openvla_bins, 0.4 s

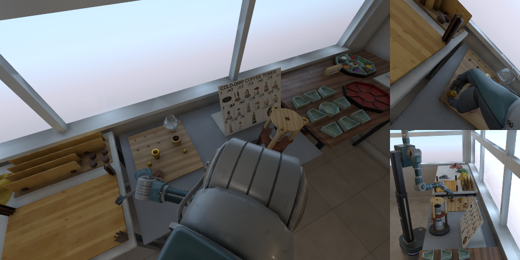R -240 262 825, 1 60 80, -50 -69 52, 15, tips 15 32 124, 24 63 125, 6 61 125, -10 40 63, -21 39 57. Base. Head -61 53. Camera 844, 0 -60 -80

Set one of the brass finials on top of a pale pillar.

128 124 123 128 128 128 0 128 128 128 128 127 128 128 127 127 128 128 126 127 129 126 128 128 128 128 128
